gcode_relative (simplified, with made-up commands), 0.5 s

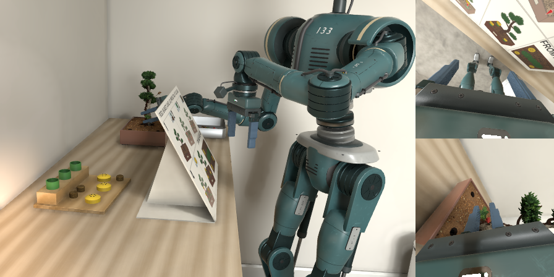R 495 -466 966, 71 -61 -36, 19 -33 93, 22. L 360 59 1019, 0 0 -100, 0 -100 0, 110. Base. Camera 895 1039 1317, -39 -88 -26, -92 39 5

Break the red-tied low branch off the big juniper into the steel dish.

T1 G91 G1 X0.9 Y4.1 Z1.7 A0.0 B0.0 C0.0 S0.0
